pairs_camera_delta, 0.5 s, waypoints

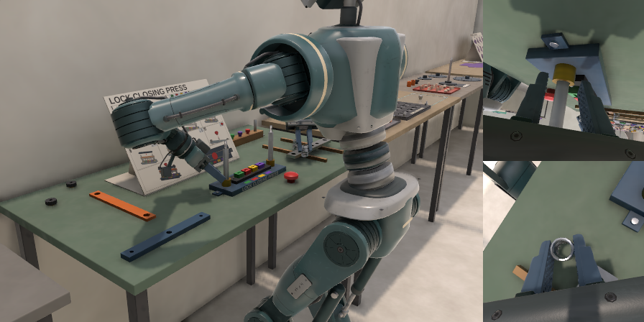R 212 -43 1481, 4 96 -27, -100 3 -6, 23. L -66 40 1259, 67 58 46, -34 -31 89, 35. Base. Camera 502, 0 -94 -33

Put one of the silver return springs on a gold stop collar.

R: position x=-109 y=-73 z=-134 rotation rx=+0.2 ry=+19.6 rz=+7.4 grip=-23 | L: position x=-101 y=-19 z=-50 rotation rx=-2.7 ry=+14.4 rz=+22.2 grip=+17 | base forward=+0 left=+0 turn_left=+0.0
